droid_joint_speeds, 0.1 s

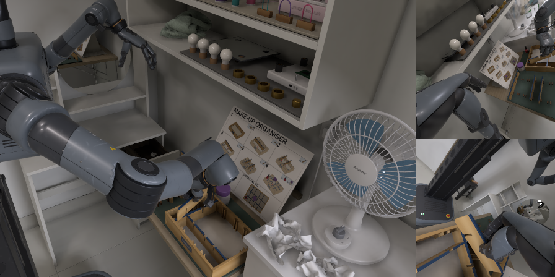R joints 50 63 -69 97 120 -61 -111, 489 -161 921, 20 23 -95, -67 75 4, 0, tips 17 38 123, 24 54 124, 6 53 125, -14 42 56. L joints -1 58 25 143 75 -94 17, 430 302 1213, 0 0 -100, -92 39 0, 96, tips 17 13 122, 29 -106 123, 6 -107 125, -18 -107 121. Torso joints 782. Base. Camera 178 -911 1669, 36 76 -54, 92 -39 6

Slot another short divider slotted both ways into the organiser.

[-0.23, 0.31, 0.16, 0.05, 0.10, 0.38, 0.16, 1.00, 0.000, 0.000, 0.000, 0.000, 0.000, 0.000, 0.000, 0.000, 0.000, 0.000, 0.000, 0.000, 0.00, 0.00, 0.00, 0.00, 0.00, 0.00, 0.00, 0.00, 0.000, 0.000, 0.000, 0.000, 0.000, 0.000, 0.000, 0.000, 0.000, 0.000, 0.000, 0.000, 0.000, 0.000, 0.000, 0.00]
